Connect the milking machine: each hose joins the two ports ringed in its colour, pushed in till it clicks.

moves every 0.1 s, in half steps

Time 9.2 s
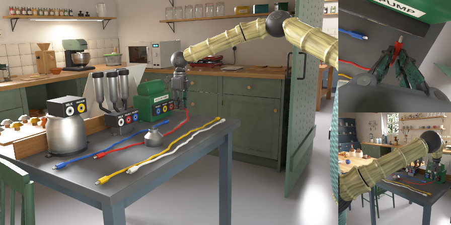C515 R514593637500600500558500581016e623497601

R490498507e488510501
R488498507
R486500508
R488500507
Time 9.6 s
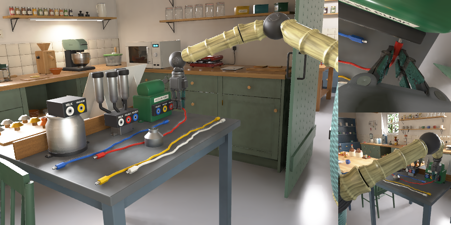C515 R511593639500600499558500581016e620499600

R491498504
hold
hold
R488498507
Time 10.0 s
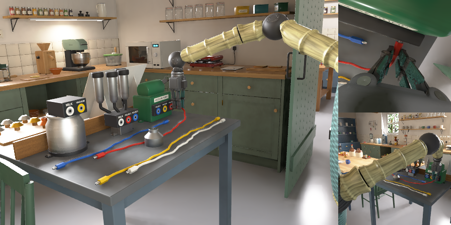C515 R511593639500600500558500581016e619500600

R481498511502500503500
R478498514
R477498517504500505500
R481498514
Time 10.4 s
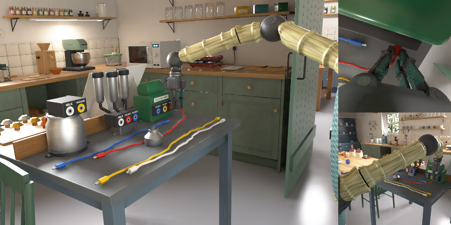C515 R509593640501600499559500581016e616502599

R482498513
R490498507
R498498501504500505500
R502498499
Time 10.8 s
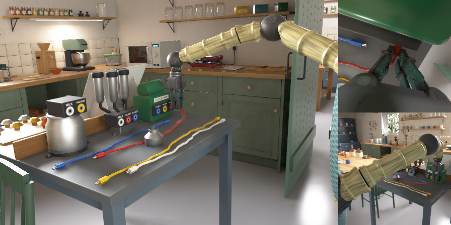C515 R509593640501600500559500581016e617501599

R502498496
R499496496501498502500
R499496496
hold
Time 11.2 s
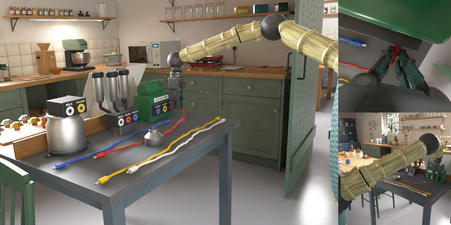C515 R509593640500600500559500581016e618500599

hold
R500496497500500500516
R499496498
hold
